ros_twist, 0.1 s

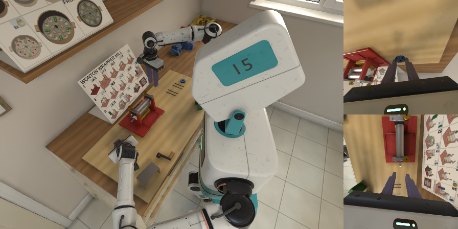R 419 -423 1048, 0 0 -100, 83 -56 0, 34. L 538 -75 924, 43 -54 -72, 62 76 -20, 31. Base. Camera 214 401 1773, 8 -64 -77, -99 -12 0

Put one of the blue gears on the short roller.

right_twist: {linear: {x: 0.000, y: 0.000, z: 0.000}, angular: {x: 0.00, y: 0.00, z: 0.00}}
right_gripper: {position: 0.034}
left_twist: {linear: {x: -0.011, y: -0.056, z: 0.091}, angular: {x: -0.59, y: 0.95, z: 0.68}}
left_gripper: {position: 0.021}
cmd_vel: {linear: {x: 0.000, y: 0.000}, angular: {z: 0.00}}
